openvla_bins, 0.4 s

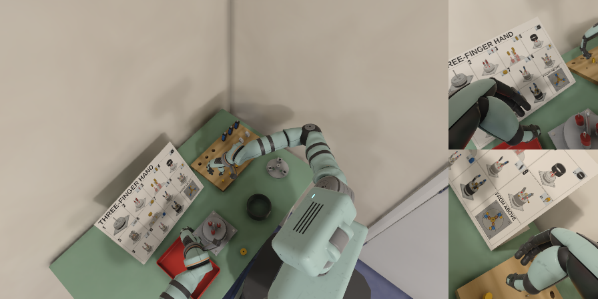R -36 105 1329, 1 57 82, -95 -24 18, 23, tips 13 22 105, 20 57 105, 5 58 105. L -109 318 1106, 21 18 96, 77 57 -28, 24, tips 13 -21 104, 18 -58 105, 4 -58 105. Base. Camera 2086, -1 -53 -85

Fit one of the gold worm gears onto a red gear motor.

125 87 177 135 114 105 73 128 128 128 128 128 128 128 128 128 128 128 128 128 128 128 76 128 128 128 128 128 128 128 128 128 128 128 128
